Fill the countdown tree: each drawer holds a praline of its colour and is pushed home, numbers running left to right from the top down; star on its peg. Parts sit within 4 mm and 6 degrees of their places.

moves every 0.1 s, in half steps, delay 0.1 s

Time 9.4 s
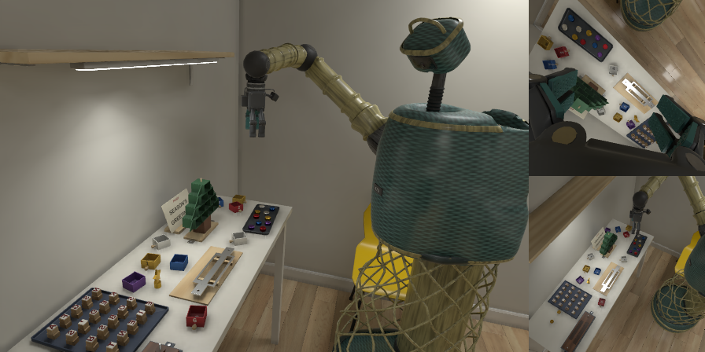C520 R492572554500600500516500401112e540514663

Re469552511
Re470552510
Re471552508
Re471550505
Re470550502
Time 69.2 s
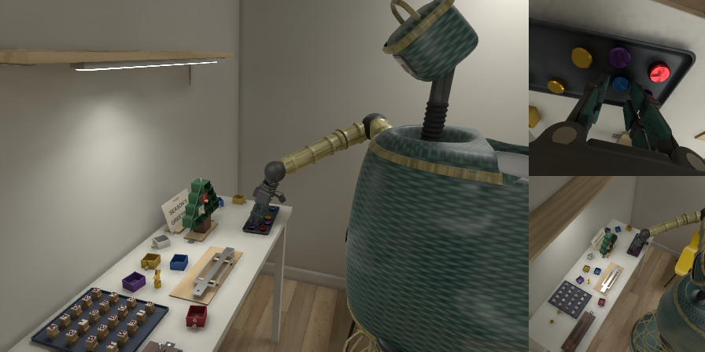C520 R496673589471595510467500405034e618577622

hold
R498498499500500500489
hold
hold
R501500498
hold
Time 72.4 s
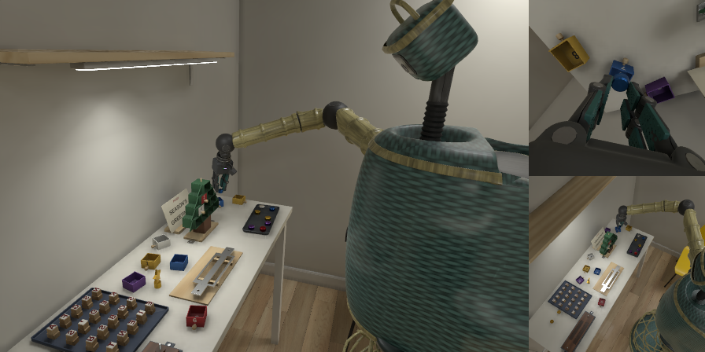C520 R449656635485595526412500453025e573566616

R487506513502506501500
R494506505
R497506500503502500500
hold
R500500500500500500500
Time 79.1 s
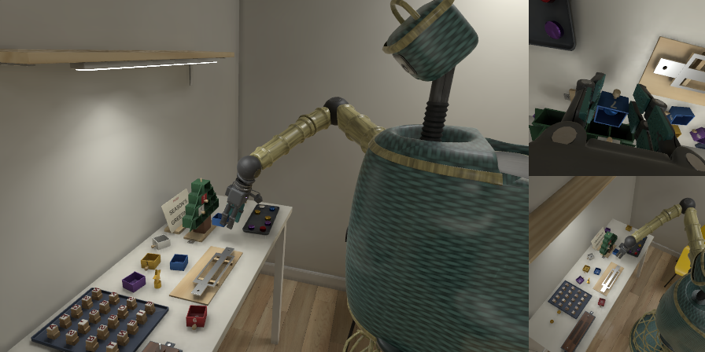C520 R469656546471595511467501406046e569560614

R472500481497494500500
R479498494
R487498500
R492498501
hold
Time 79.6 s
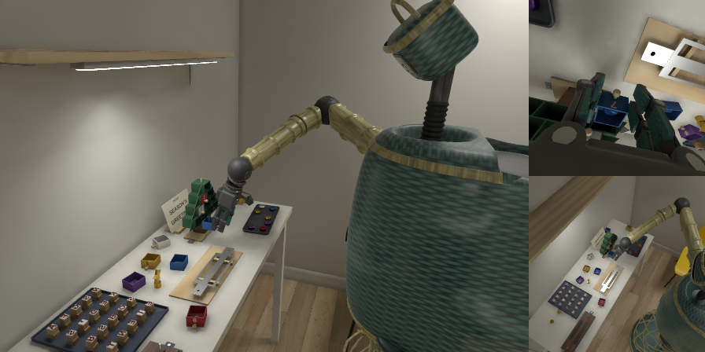C520 R463656543471595509470500405046e564559612

R499500502
hold
hold
R492500504
R484502508
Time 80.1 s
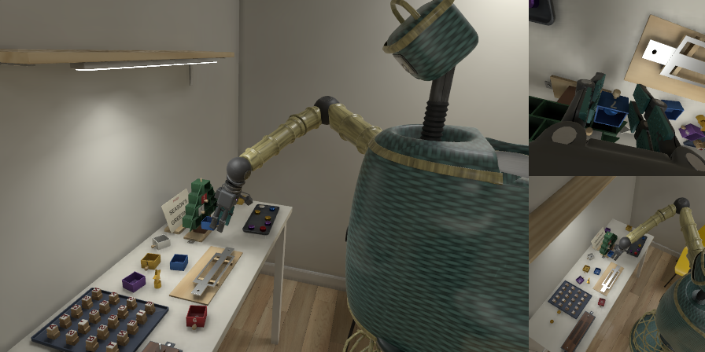C520 R462656544471595509470500405046e564559612

R478502509
R478500506500498500500e490506497
R482500504
R489500501
R493500502
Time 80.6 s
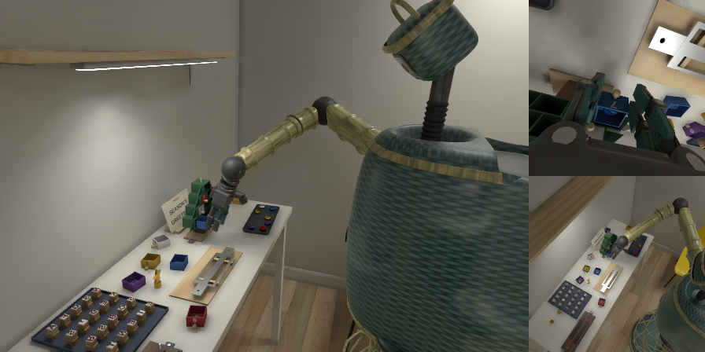C520 R457657546471595508471500404046e561560611

R494500501
hold
hold
R500498500
hold
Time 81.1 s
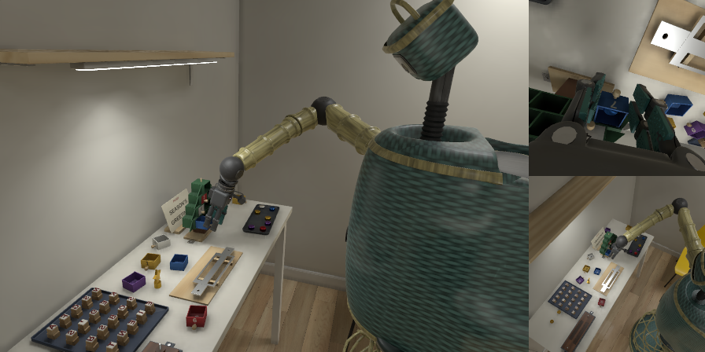C520 R456657546471595508471500404046e561560611

hold
hold
R489500501
R479500504
R476502504
R478502506
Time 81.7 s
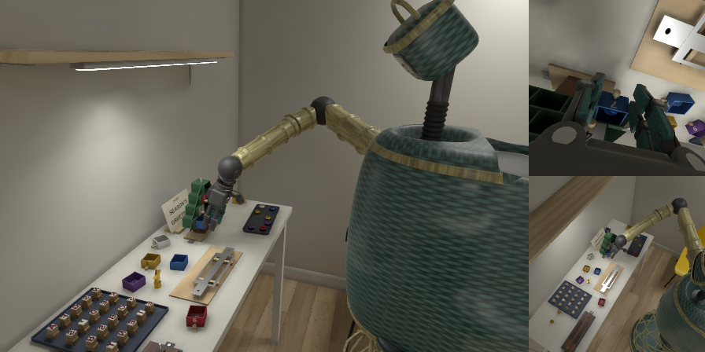C520 R453657547471595508471500404046e559560610

R484500505
R489498504
R494498501
R498500499500500500510
R500500497500500500509
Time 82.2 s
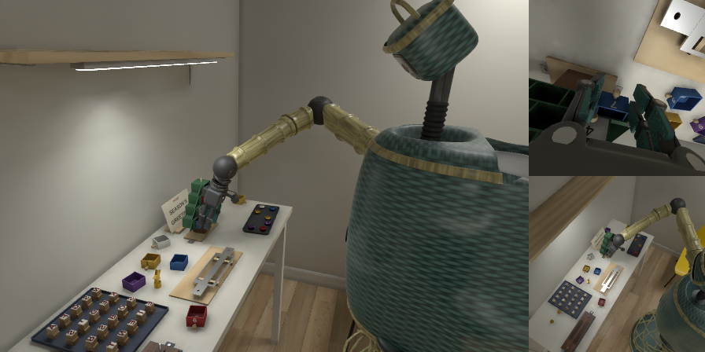C520 R450657548471595508471499404046e557559610

hold
R500498500
R503500500
R516508495e509508505
R530516490e514514508
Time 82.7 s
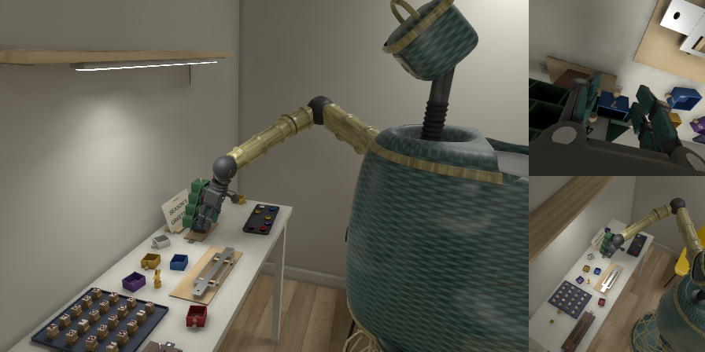C520 R451657548471595508471499404056e558560610

R533518490502500501500e514512508
R527514491e511506506
R515508494
hold
hold
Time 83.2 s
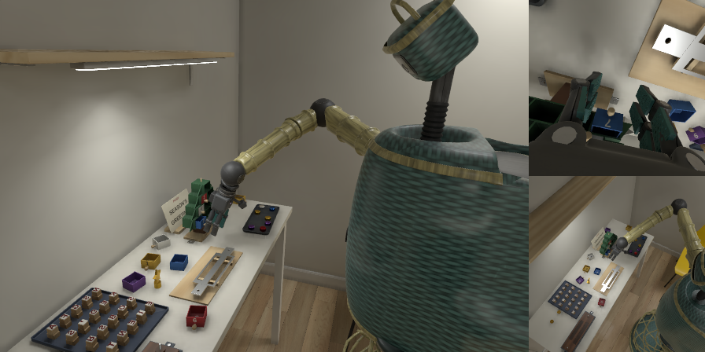C520 R457661546470595509471500404056e560562611

R498498499500500500460
R500498497500500500460
R501500498500500500460
R500500500500500500465
hold
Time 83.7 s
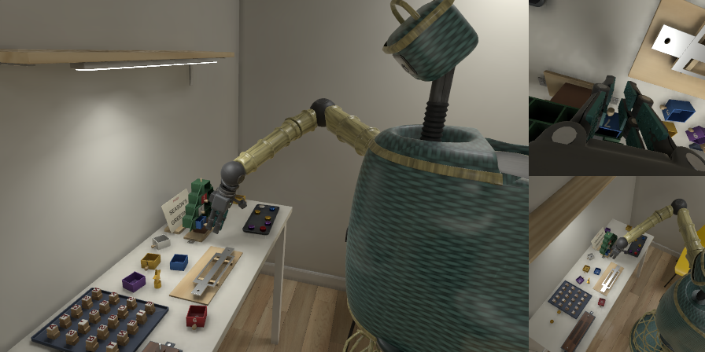C520 R457661546470595509471500404004e560562611

hold
R498500499
R489500501
R478498506
R475498506
R478500506
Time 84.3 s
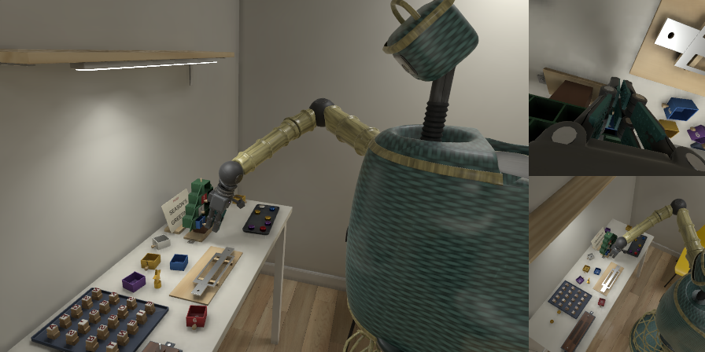C520 R454661547470595509471500404004e558561610

R484500505
R489500501
hold
hold
R518498499e517506508
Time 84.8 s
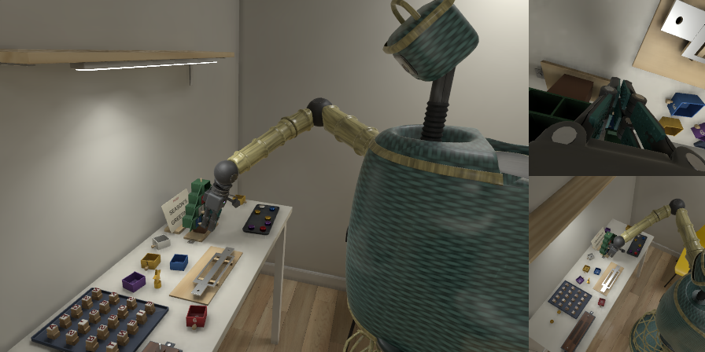C520 R451661547471595509471500404003e557561610

R543498500e536504515
R569498518500502500500e563508526
R584496539500504500530e587510532
R588496560500506500500e612508535
R582496571500506500500e614516529
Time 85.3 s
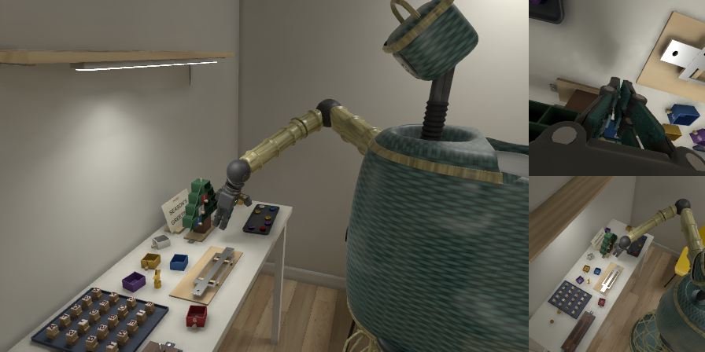C520 R467660553470595510469500405004e576563617

R577496577501506498500e614520525
R575496583501506498500e621522520
R574498585501508498500e620526514
R570496586500508500500e616530506
R567500587500506500500e617532502
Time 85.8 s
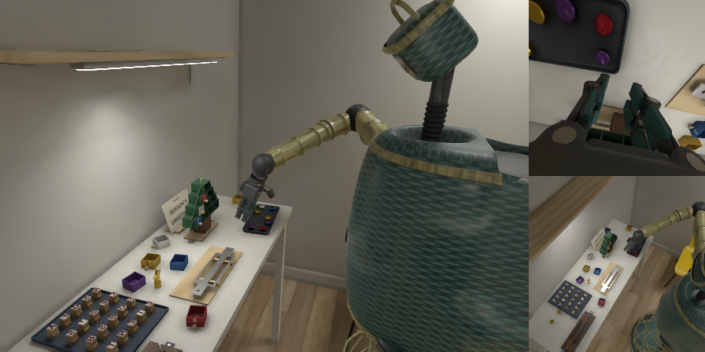C520 R487659575471595512463500407034e609570621

R567504584501506498500e606538496
R565512583501506498500
R558520575501506498500
R544528557501506498500
R529530535
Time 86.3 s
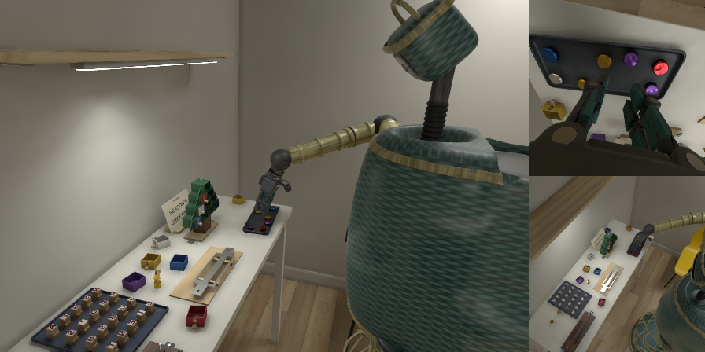C520 R505663597472595513458500409034e634580619

R513526515
R504520505
R502516501
R500510500
R500504497
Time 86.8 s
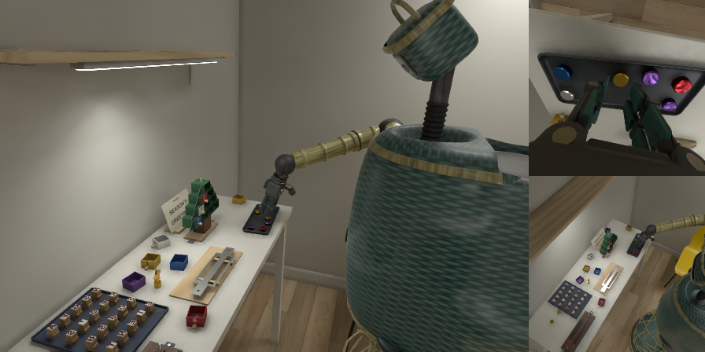C520 R508669601472595513458500409034e636581619

hold
hold
hold
R494508498500502500500
R493516500
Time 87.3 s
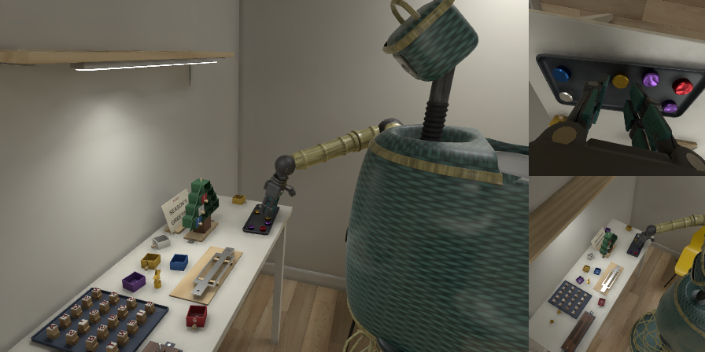C520 R507670600472595513457500410034e635581619

R493516500
R496512499
R498508499
R500504500
R500502500
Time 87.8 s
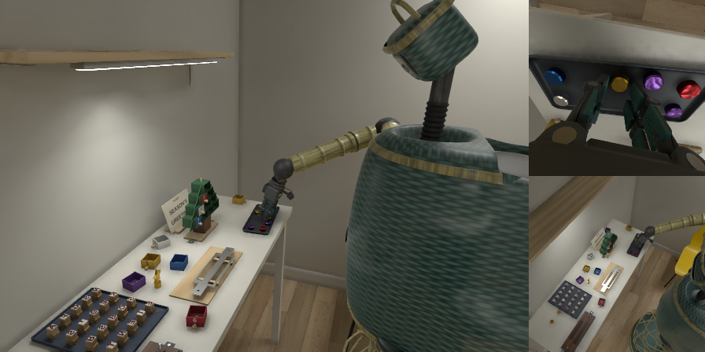C520 R506673601472595513457500410034e632580620

R498500499500500500489
hold
hold
hold
hold
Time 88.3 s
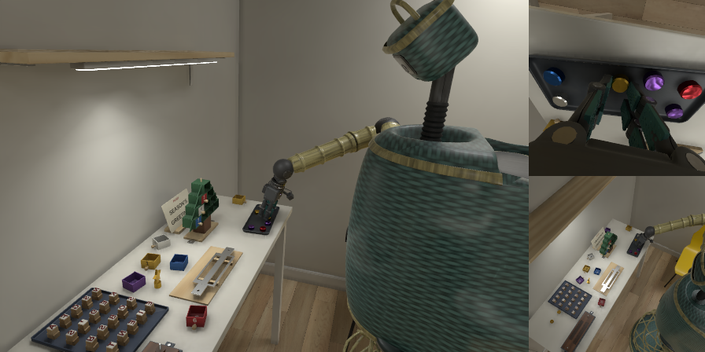C520 R506673601472595513457500410025e632580620

hold
R500478497500502500500
R496454495500504500500
R484434478500510500500
R469428458500518500500
R455434440500526500500
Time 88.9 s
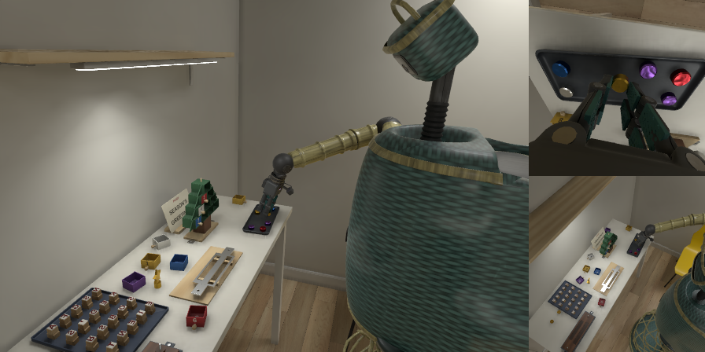C520 R503661596473595516450500414025e629577620

R445448427500532500500e407458509
R440460421500536500500
R439474418500538500500
R436480416500538500500
R436484413500538500500e362458482
